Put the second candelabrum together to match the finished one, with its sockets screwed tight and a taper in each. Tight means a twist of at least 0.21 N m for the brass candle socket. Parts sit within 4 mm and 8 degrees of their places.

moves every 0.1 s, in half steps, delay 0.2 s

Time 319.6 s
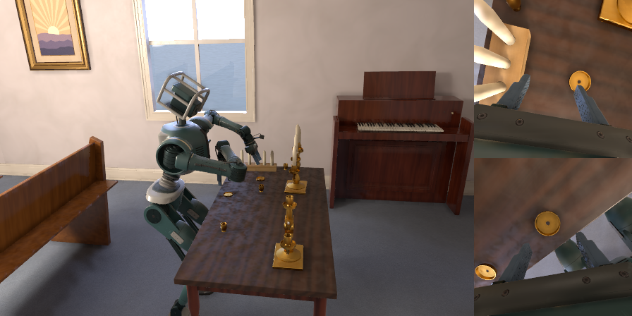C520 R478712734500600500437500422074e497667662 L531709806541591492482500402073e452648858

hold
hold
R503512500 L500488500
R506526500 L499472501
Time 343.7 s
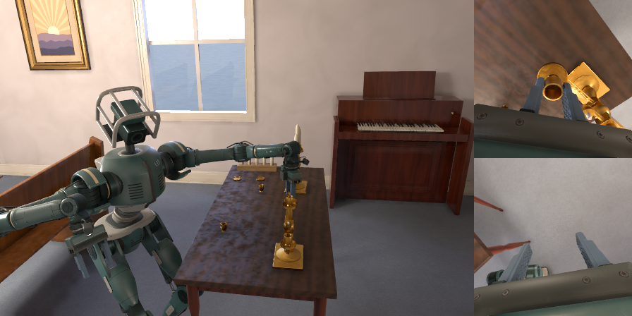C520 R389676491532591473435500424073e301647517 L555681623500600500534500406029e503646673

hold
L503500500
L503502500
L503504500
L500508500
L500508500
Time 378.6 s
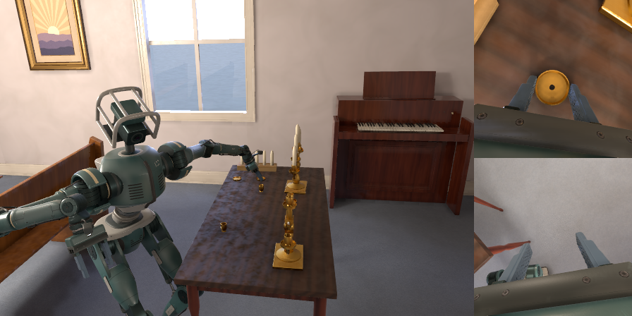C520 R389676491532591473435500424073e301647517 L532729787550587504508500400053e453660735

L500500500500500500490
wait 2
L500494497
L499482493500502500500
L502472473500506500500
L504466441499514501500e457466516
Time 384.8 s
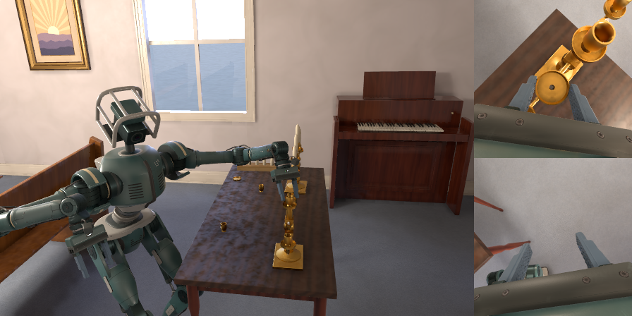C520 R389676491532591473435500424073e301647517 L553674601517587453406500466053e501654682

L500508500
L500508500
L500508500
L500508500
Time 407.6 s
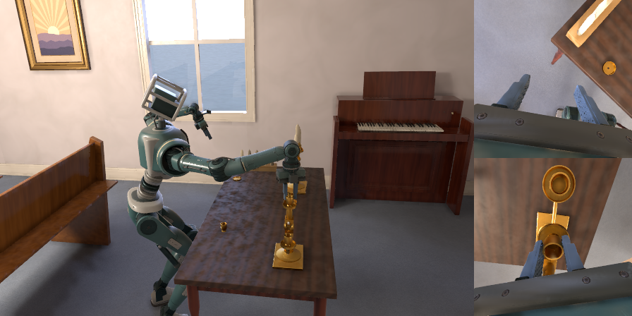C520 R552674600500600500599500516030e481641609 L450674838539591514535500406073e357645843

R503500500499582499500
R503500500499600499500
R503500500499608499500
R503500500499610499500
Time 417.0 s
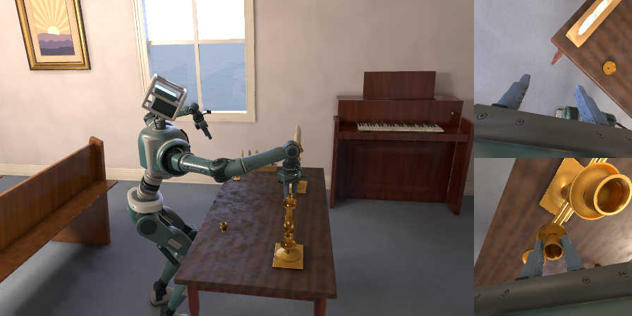C520 R552674600501600501408501460030e481642609 L450675838539591514535500406073e357645843

R501502501497608500500
R501502501497608500500
R501502501497610500500
R501502501499610499500
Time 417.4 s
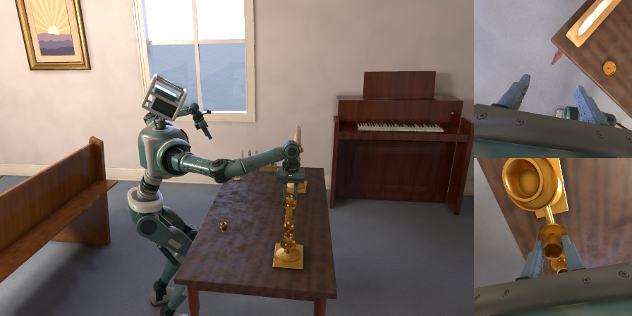C520 R552674600501600500409500540030e481643609 L450674838539591514535500406073e357645843

R501502501499602499500
R501502501499578499500
R503502503499554499500
R503502500499542499500
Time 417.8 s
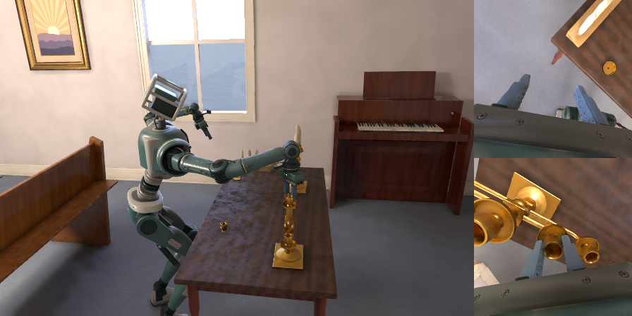C520 R552674600500600500459500591030e481644609 L450674838539591514535500406073e357645843

R503500500499536499500
R503500500499522499500
hold
hold
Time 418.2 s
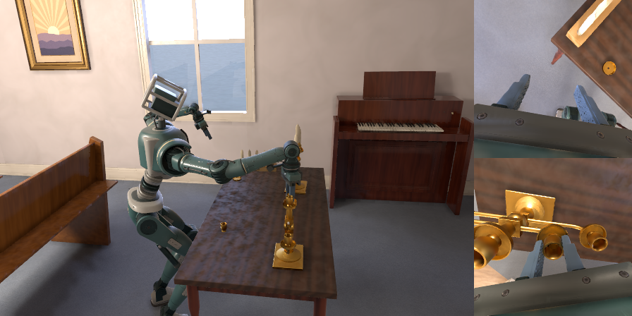C520 R552674600500600501484499599030e482644609 L450675838539591514535500406073e357645843

R503500500499500499510
hold
hold
R500500500
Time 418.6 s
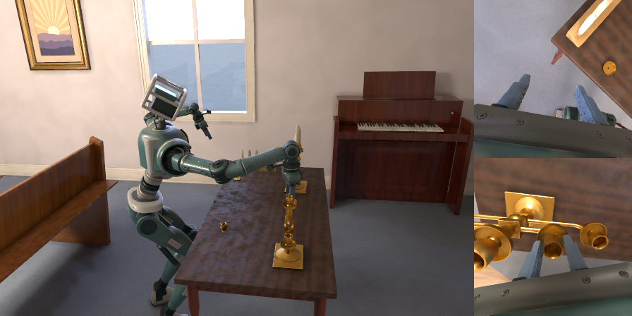C520 R552674600501600500485500599040e482644609 L450675838539591514535500406073e357645843

R500500500500492500500
R500500500500470500500
R500500500500442500500
R500500500501416501500
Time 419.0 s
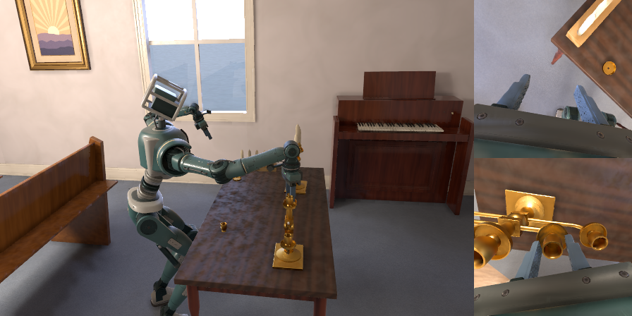C520 R552674600501600500475500597040e482644609 L450675838539591514535500406073e357645843

R500500500501400501500
R500500500500392500500
R499500499500390500500e496492496
R500500500500390500500
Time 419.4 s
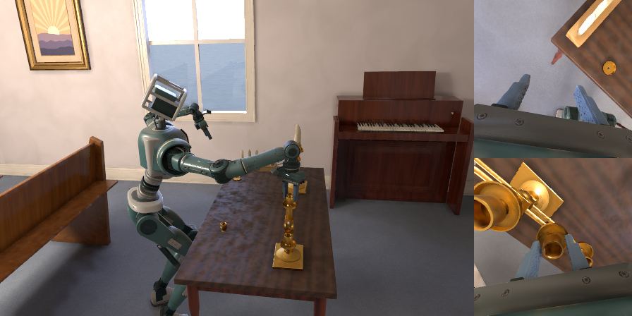C520 R552674600501600500417500556040e482644609 L450675838539591514535500406073e357645843

R500500500500392500500
R500500500500392500500
R500500500501390501500
R500500500500390503500
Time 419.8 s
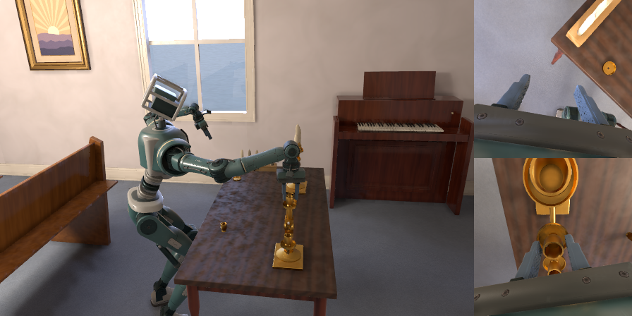C520 R552674600501600500403501477040e481643609 L450675838539591514535500406073e357644843

R500500500500390500500
R500500500500392500500
R500500500500392500500
R500500500501390501500
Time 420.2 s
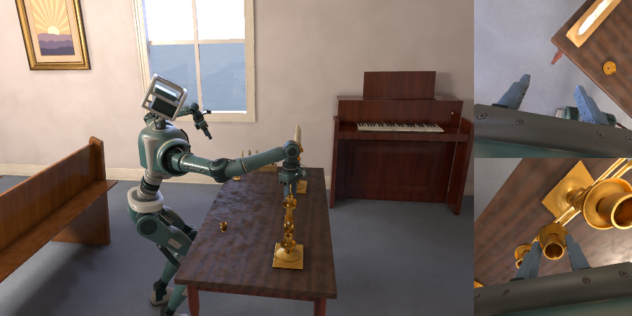C520 R552674600501600500452500412040e481642609 L450675838539591514535500406073e357644843

R500500500501390501500
R500500500500392500500
R500500500500392500500
R500500500501390501500
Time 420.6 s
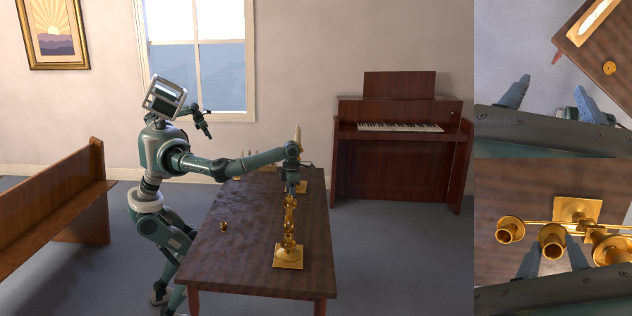C520 R552674600501600500532500405040e481642609 L450675838539591514535500406073e357644843

R500500500501390501500
R500500500500390500500
R500500500500398500500
R500500500500424500500
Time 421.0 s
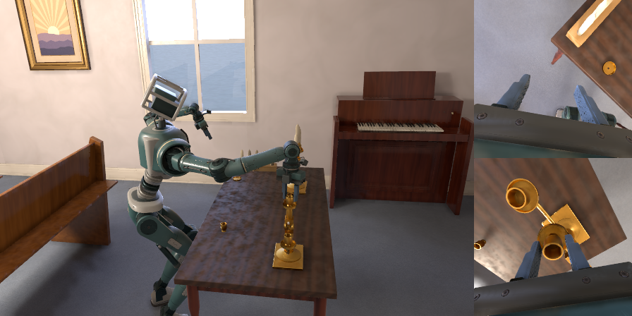C520 R552674600501600500592500460040e481642609 L450675838539591514535500406073e357644843

R500500500500446500500
R500500500500458500500
R500500500501464501500
R500500500501478501500
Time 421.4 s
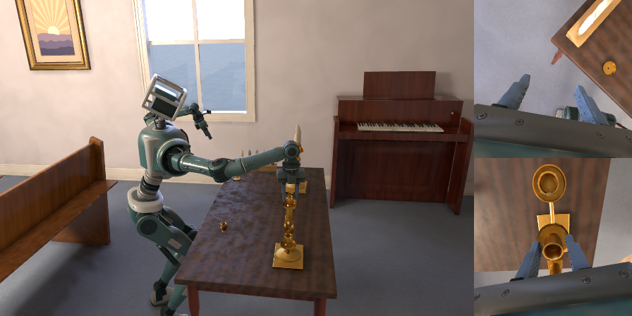C520 R552674600501600500600499507040e481642609 L450675838539591514535500406073e357644843

hold
hold
R500500500500500500461
hold
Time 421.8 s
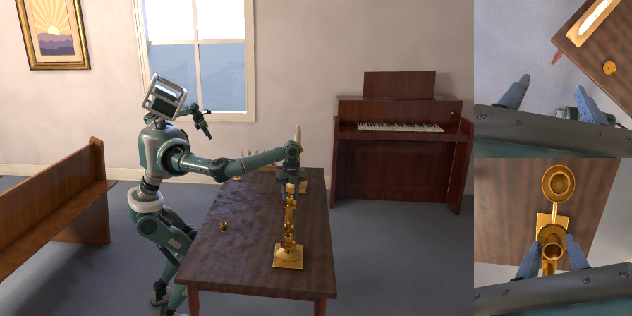C520 R552674600500600501599499516040e481642609 L450675838539591514535500406073e357644843

hold
hold
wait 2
R501500499500508500500
R501500499499530499500
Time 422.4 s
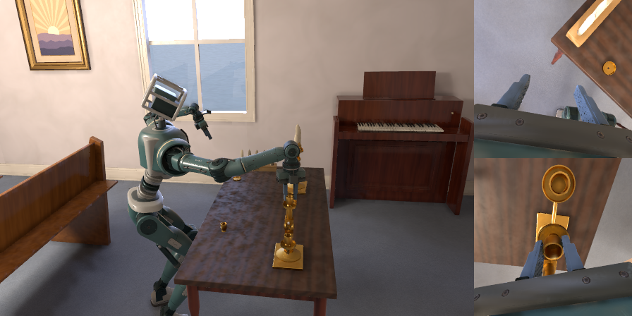C520 R552674600500600501599499517030e481642609 L450675838539591514535500406073e357644843

R501500499499558499500
R501500499499584499500e499494499
R500500500499602499500
R500500500499608499500
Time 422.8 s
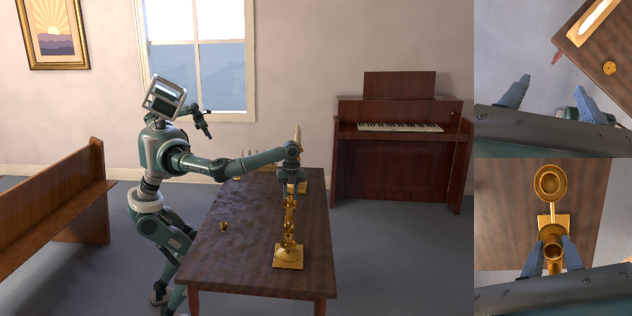C520 R552674600500600501599500485030e481642609 L450675838539591514535500406073e357645843

R500500500497608500500
R500500500497608500500
R500500500499610499500
R500500500499610499500
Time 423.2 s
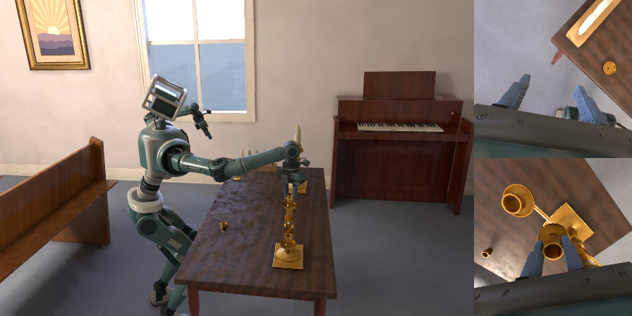C520 R552674600500600501557500418030e481642609 L450674838539591514535500406073e357645843

R500500500497608500500
R500500500497608500500
R500500500497610500500
R500500500497610500500
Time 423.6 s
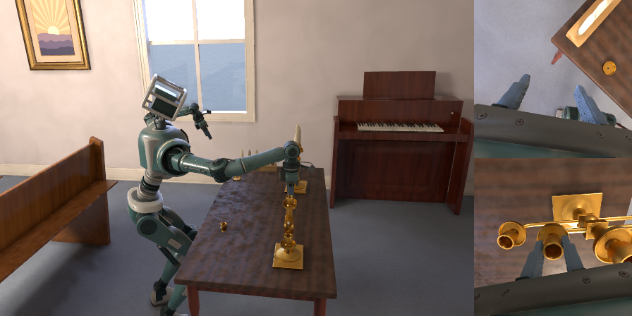C520 R552674600500600501478501402030e481643609 L450674838539591514535500406073e357645843

R500500500497608500500
R500500500497610500500
R500500500497608500500
R501500501497596500500
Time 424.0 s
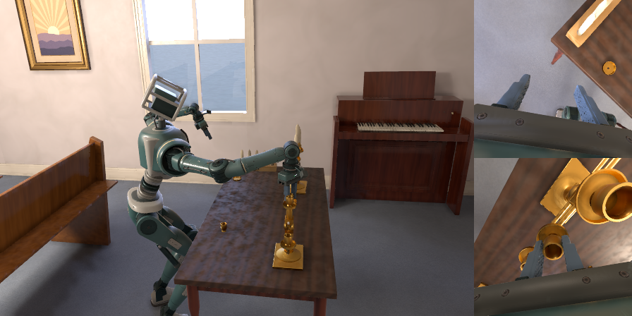C520 R552674600501600501413501450030e481643609 L450674838539591514535500406073e357645843

R501500501497582500500e500494500
R501500501499560501500
R501500501500542500500
R501500501500532500500
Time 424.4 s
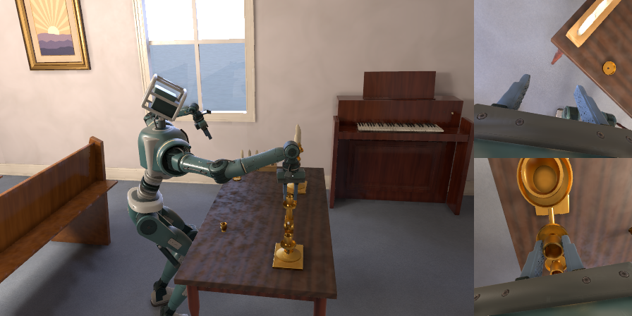C520 R552675600501600500401501516030e481643609 L450674838539591514535500406073e357644843

R501500501500532500500
R501500501500532500500
R501500501500532500500
R501500501500532500500
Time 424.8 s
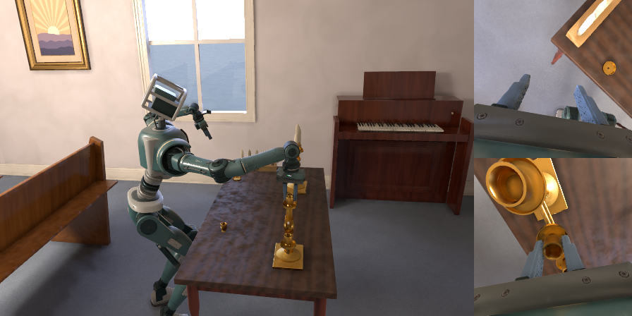C520 R552675600501600500409500541030e481643609 L450675838539591514535500406073e357645843

R501500501500530500500
R501500501500522500500
R501500501500516500500
R500500500500498500500
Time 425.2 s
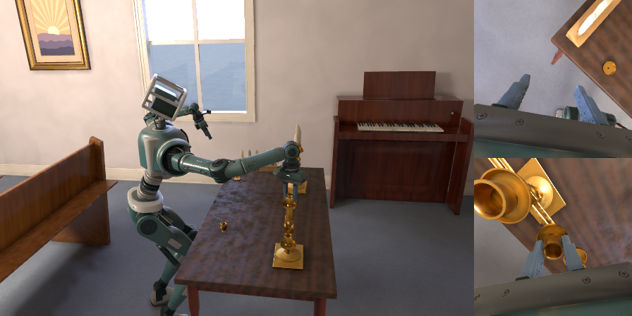C520 R552675600501600501420500561030e481643609 L450674838539591514535500406073e357645843

hold
hold
hold
hold
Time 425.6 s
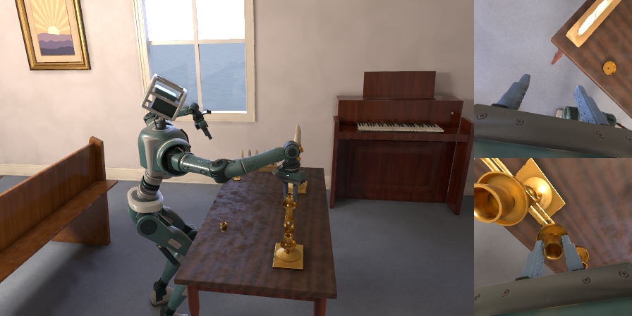C520 R552675600501600500421500561030e481643609 L450675838539591514535500406073e357645843

R500500500500510500500
R500500500500522500500
R500500500500520500500
hold
hold
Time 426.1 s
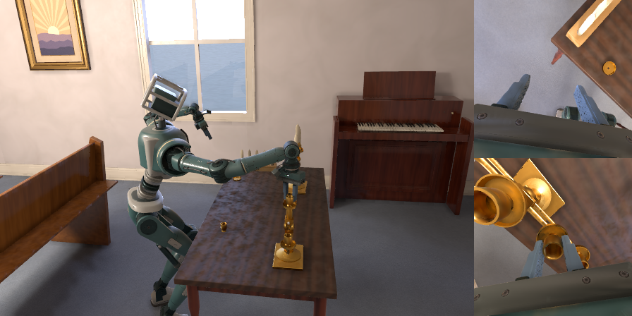C520 R552675600501600500425500567030e481643609 L450675838539591514535500406073e357645843

R500500500500504500540
R500500500500504500540
R500500500500504500540
R500500500500502500532
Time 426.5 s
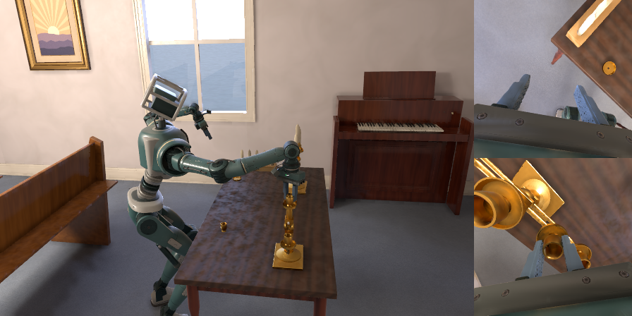C520 R552675600501600500427500568037e481643609 L450675838539591514535500406073e357645843

hold
hold
hold
hold
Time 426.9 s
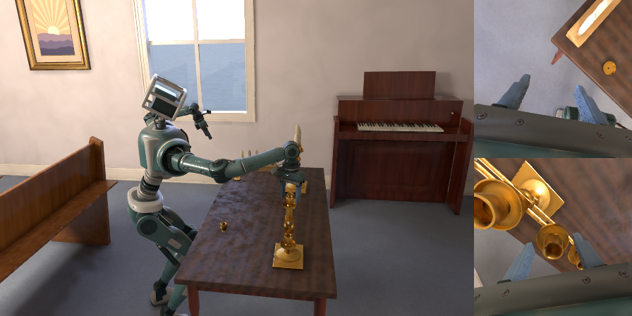C520 R552675600501600500428500569073e481643609 L450675838539591514535500406073e357645843

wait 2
R501500501
R508494509500494500500
R517486520499486501500
R525480537497476503500
R529480553497468503500
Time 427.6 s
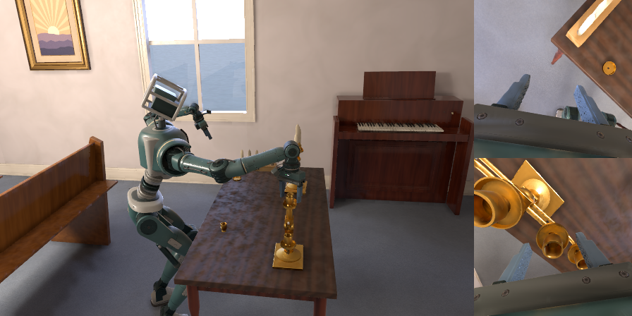C520 R554673602500600500424500565073e483642611 L450674838539591514535500406073e357645843

R516488565497464503500
R499500576497464503500
R482516585497464500500
R470524593497464500500
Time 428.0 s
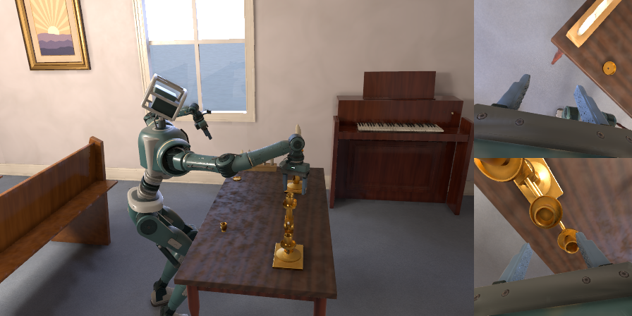C520 R557670614498600498411500546073e488641617 L450675838539591514535500406073e357645843

R465528596499464501500
R463528597499462501500
R463528597497462503500
R463528597497464503500
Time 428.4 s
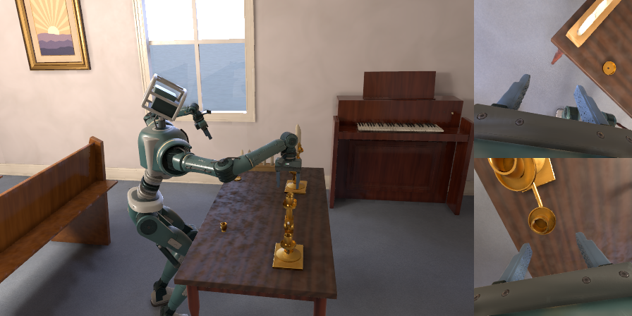C520 R551675635499600495402501520073e485646613 L450675838539591514535500406073e357645843

R463530597499464501500
R465528596497462500500
R466528597497462500500e521506527
R466528597497464500500e522504531
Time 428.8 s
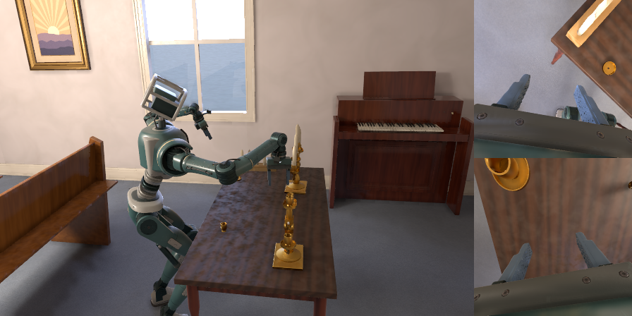C520 R543682656501600492400500492073e488649617 L450675838539591514535500406073e357645843

R466526597497464500500e525498537
R466526597497462500500e526494541
R466526597499462499500e526498547
R466528597499464499500e527504554
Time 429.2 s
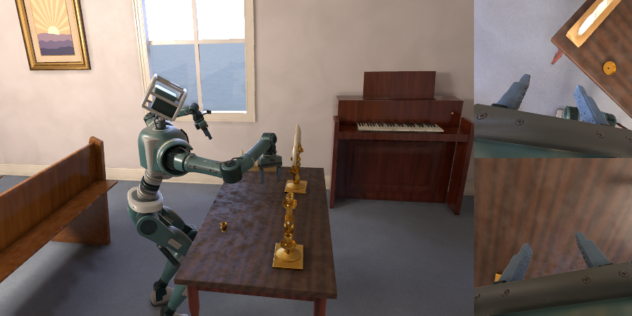C520 R536688678504599489407500464073e494649625 L450674838539591514535500406073e357644843

R465528598499464499500
R465526598499462499500
R466526597497462497500
R466528597497464497500
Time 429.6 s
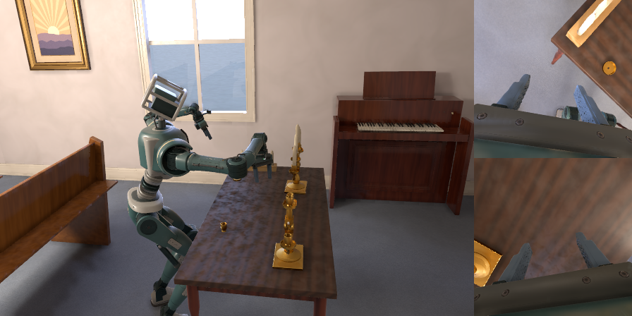C520 R529694700508599489421500439073e500650638 L450675838539591514535500406073e357645843

R467528598499464499500
R466528600499462499500
R466528600499462496500
R466526597499464496500
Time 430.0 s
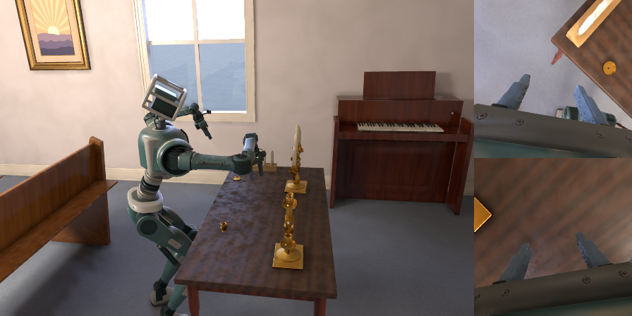C520 R520701724513599490444499417073e503653656 L450675838539591515535500406073e357645843

R465526598500464497500
R466528600500462497500
R466528600500462497500
R466526600501462496500
